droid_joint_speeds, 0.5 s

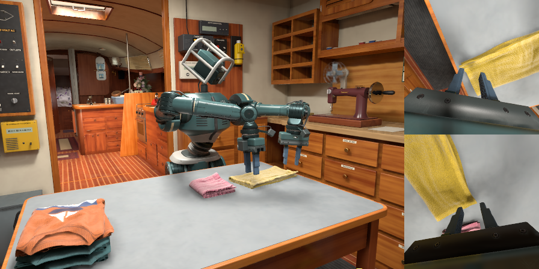R joints 103 15 -106 74 -80 78 -35, 555 -58 866, 11 0 -99, 99 2 11, 38. L joints 90 36 -86 86 93 -92 23, 515 162 861, -3 -7 -100, -46 -89 8, 35. Torso joints 272. Base. Camera 1382 -636 1165, -90 41 -16, 42 91 -2

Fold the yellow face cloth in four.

[0.00, 0.00, 0.00, 0.00, 0.00, 0.00, 0.00, 0.65, -0.01, 0.18, -0.02, 0.31, 0.03, 0.09, 0.81, 0.68, 0.002, 0.000, 0.000, 0.000]
